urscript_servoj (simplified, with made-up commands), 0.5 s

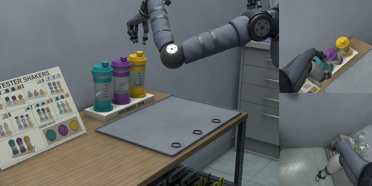R joints 100 19 -71 88 -116 98 -116, 589 -30 449, 0 0 -100, 100 0 0, 96, tips 15 -12 123, 21 106 124, 4 106 125, -13 107 122, -28 104 102. L joints 1 69 35 104 56 -96 25, 433 587 347, -1 -1 -100, -86 -50 1, 40, tips 15 -19 124, 24 -74 126, 7 -74 125, -10 -40 66, -21 -39 59. Torso joints 781. Base. Camera -1439 1007 738, 93 -21 -31, -22 -98 0
right: servoj([1.7508, 0.3288, -1.2438, 1.5433, -2.0187, 1.7095, -2.0318])
right: rq_move(0)
right: set_thumb([0.015, -0.012, 0.123])
right: set_index([0.021, 0.106, 0.124])
right: set_middle([0.004, 0.106, 0.125])
right: set_ring([-0.013, 0.107, 0.122])
right: set_little([-0.028, 0.104, 0.102])
left: servoj([0.0167, 1.2120, 0.6078, 1.8117, 0.9776, -1.6678, 0.4370])
left: rq_move(149)
left: set_thumb([0.015, -0.019, 0.124])
left: set_index([0.024, -0.074, 0.126])
left: set_middle([0.007, -0.074, 0.125])
left: set_ring([-0.010, -0.040, 0.066])
left: set_little([-0.021, -0.039, 0.059])
set_torso([0.781])
set_base([0.000, 0.000, 0.0000])

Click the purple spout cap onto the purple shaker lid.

halt
